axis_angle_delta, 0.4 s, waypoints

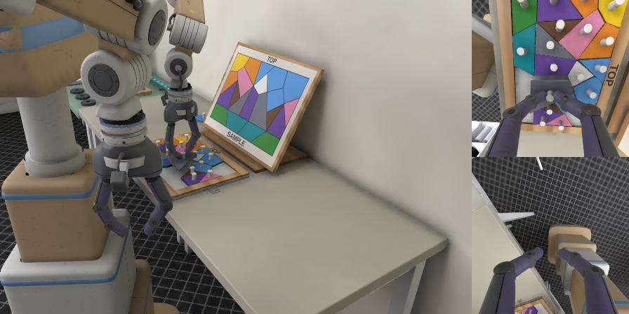R 237 -343 155, 0 0 -100, -100 0 0, 23, tips 0 -20 146, 0 20 146. L 284 113 54, 0 1 -100, 80 59 1, 7, tips 0 12 146, 0 -12 146. Base. Camera 343 -848 528, 7 89 -45, 100 -7 2

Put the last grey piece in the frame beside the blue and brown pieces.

right rotation: -1.00 0.00 -0.08 0.1; thumb: 0.0 0.0 0.0; index: 0.0 0.0 0.0
left position: -0.1 0.1 -1.0; rotation: 0.12 0.13 0.98 0.5; gripper: 0.0; thumb: 0.0 -0.3 -0.1; index: 0.0 0.5 -0.2
base: 0.0 0.0 0.0
